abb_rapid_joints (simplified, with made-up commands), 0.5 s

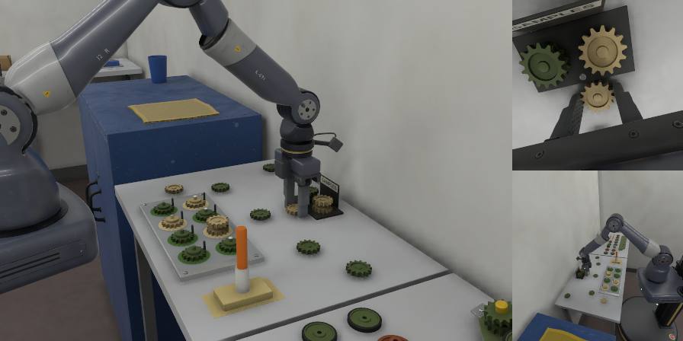R joints 16 61 70 0 49 -3, 577 -144 815, 0 0 -100, -21 -98 0, 43. Torso joints 524. Base. Camera -113 -849 1275, 59 72 -36, 77 -64 -1
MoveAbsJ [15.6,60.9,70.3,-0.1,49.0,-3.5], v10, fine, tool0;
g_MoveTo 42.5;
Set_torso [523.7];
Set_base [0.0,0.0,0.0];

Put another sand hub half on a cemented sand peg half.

MoveAbsJ [13.7,55.3,77.3,-0.1,47.8,-3.3], v60, fine, tool0;
g_MoveTo 32.3;
Set_base [0.0,-0.1,0.0];
